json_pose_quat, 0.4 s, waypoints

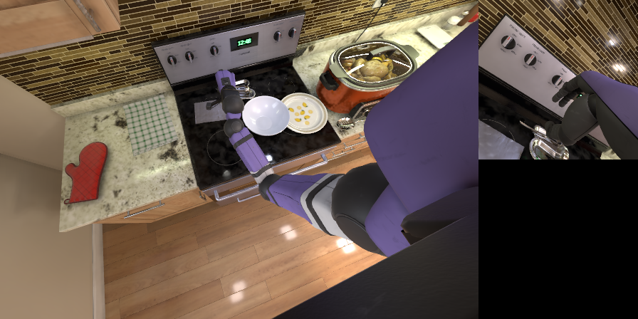R 42 -626 1098, -8 -57 -81, -13 -80 58, 36, tips 15 22 122, 24 73 123, 7 73 123, -8 31 78, -18 33 70. Base. Camera 179 -52 1657, -13 -34 -93, -93 37 0
{"arm": {"position": [0.042, -0.626, 1.098], "rotation": [0.304, 0.950, -0.076, -0.018], "gripper": 0.036, "thumb": [0.015, 0.022, 0.122], "index": [0.024, 0.073, 0.123], "middle": [0.007, 0.073, 0.123], "ring": [-0.008, 0.031, 0.078], "little": [-0.018, 0.033, 0.070]}, "base": [0.000, 0.000, 0.000]}

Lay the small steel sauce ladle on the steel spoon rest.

{"arm": {"position": [0.045, -0.623, 1.098], "rotation": [0.303, 0.950, -0.077, -0.019], "ring": [-0.008, 0.031, 0.077]}}
